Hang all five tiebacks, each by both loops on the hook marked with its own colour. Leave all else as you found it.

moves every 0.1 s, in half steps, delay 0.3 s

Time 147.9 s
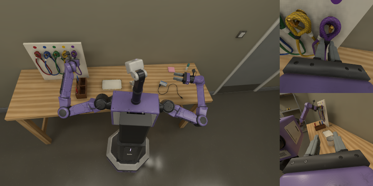C555 R598742473402506521521500598042e647767382 L387744502486545588599500516015e389776392

L500502500
hold
hold
hold
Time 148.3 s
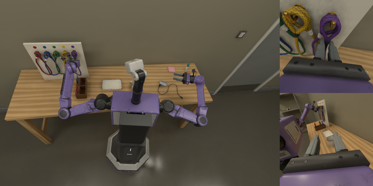C555 R598742473402506521521500598042e647767382 L387746502486545588599500515015e389777391

hold
hold
hold
hold
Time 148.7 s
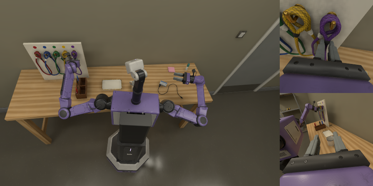C555 R598742473402506521521500598042e647767382 L387746502486545588599500516015e389777391

hold
hold
hold
hold
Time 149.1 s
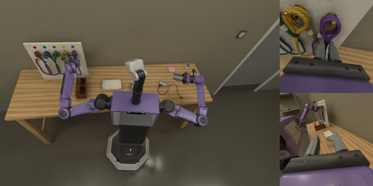C555 R598742473402506521521500598042e647767382 L387746502486545588599500516015e389777391

hold
hold
L500502500500500500517
hold
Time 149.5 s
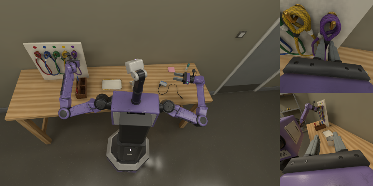C555 R598742473402506521521500598042e647767382 L387746502486545588599500516015e389777391

hold
hold
L501498497500500500510
L499494484
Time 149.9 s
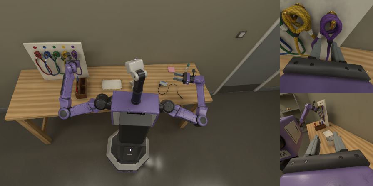C555 R598742473402506521521500598042e647767382 L387746502486545588599500515032e389777391

L498486465501500502500
L492470433506500501500
L485454405508500502500
L473440383514500503500
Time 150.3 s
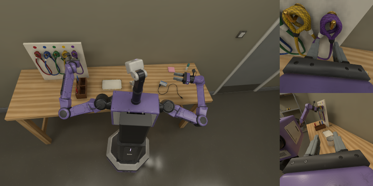C555 R598742473402506521521500598042e647767382 L387746501486545588599500516042e390778390

L460430375518500502500
L449426373521500503500
L442422376524500503500
L438424381525500505500
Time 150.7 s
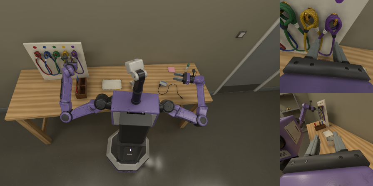C555 R598742473402506521521500598042e647767382 L386740489486542590599500516042e393782386

L438426388525500505500
L446438408521500503500
L459454434516500502500
L475472462
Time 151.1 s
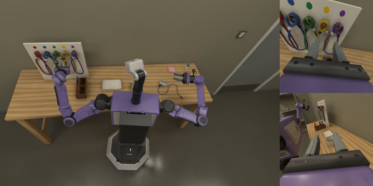C555 R598742473402506521521500598042e647767382 L377728470485530594599500515042e397787383

hold
hold
hold
hold
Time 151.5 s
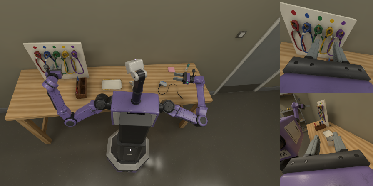C555 R598742473402506521521500598042e647767382 L370720457485520597599500515042e397788383

hold
hold
hold
hold
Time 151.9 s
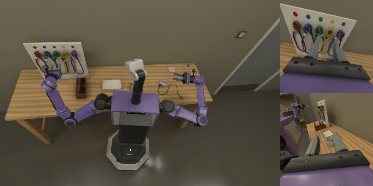C555 R598742473402506521521500598042e647767382 L369719457485520597599500515042e397788383

hold
hold
hold
hold
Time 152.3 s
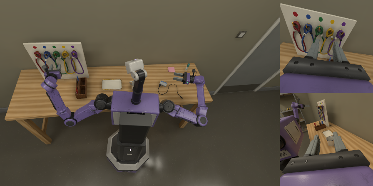C555 R598742473402506521521500598042e647767382 L369719457485520597599500515042e397788383

done
